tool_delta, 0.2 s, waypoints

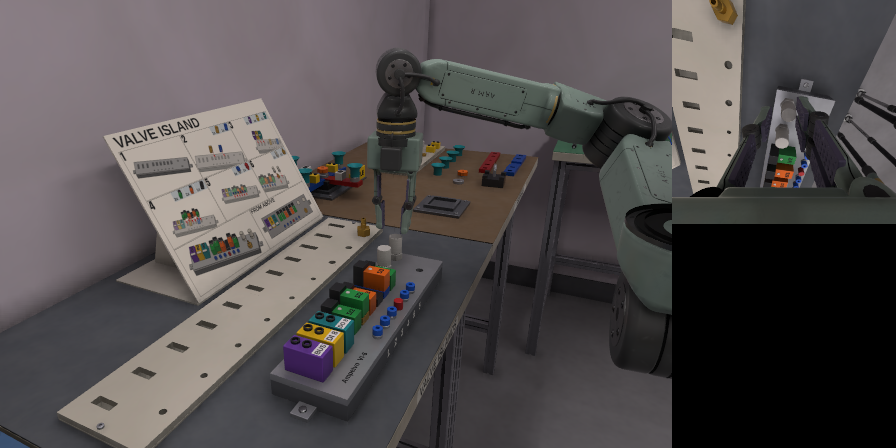R 93 322 805, 0 100 0, 96 1 -28, 31. Base. Camera 425, -1 38 93, 100 2 0

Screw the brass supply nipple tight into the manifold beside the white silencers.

R525483496499499447508 B500500500
